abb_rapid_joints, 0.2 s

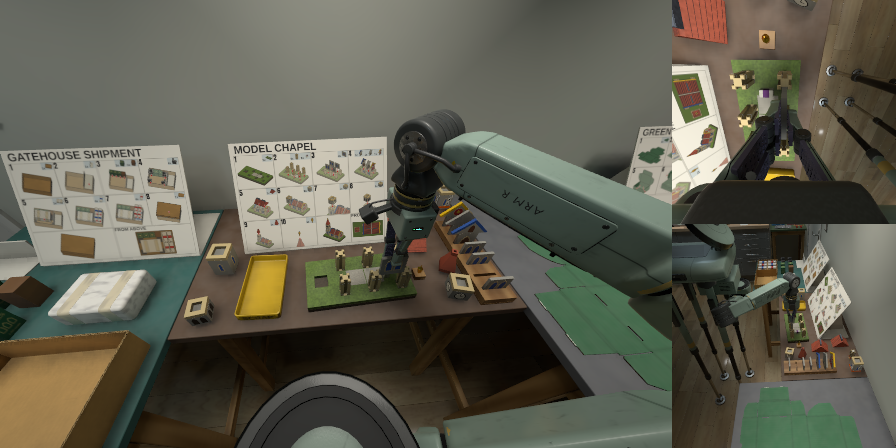R joints 98 110 -66 126 -60 96 -59, 526 -158 977, 1 0 -100, -100 -5 -1, 6. Torso joints 610. Base. Head -5 43. Camera 239 -7 1345, 73 -7 -68, -9 -100 0
MoveAbsJ [97.7,110.1,-65.7,126.1,-59.7,95.9,-58.7], vmax, fine, tool0;
g_MoveTo 5.9;
Set_torso [610.0];
Set_base [0.0,0.0,0.0];
Set_head [-5.1,42.7];

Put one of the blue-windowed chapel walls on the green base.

MoveAbsJ [97.7,109.1,-67.5,127.6,-61.6,94.6,-58.2], vmax, fine, tool0;
g_MoveTo 0.4;
Set_base [-0.1,-0.1,0.0];
